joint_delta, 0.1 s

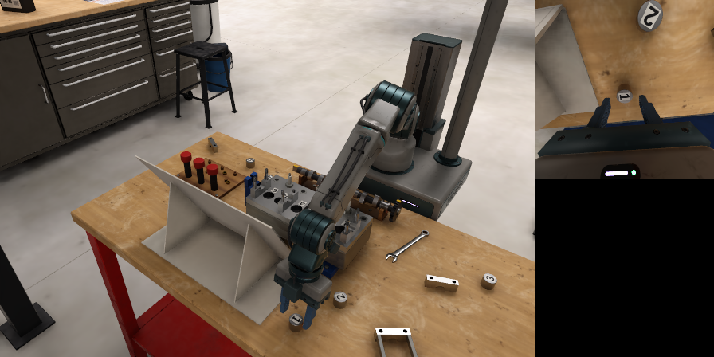R joints -17 56 -14 63 12 54 5, 743 113 46, 15 -1 -99, 2 100 -1, 51. Torso joints 503. Base. Camera 1190 402 783, -63 -52 -58, -64 77 0

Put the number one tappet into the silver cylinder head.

R501508502503501488500500 B500500500
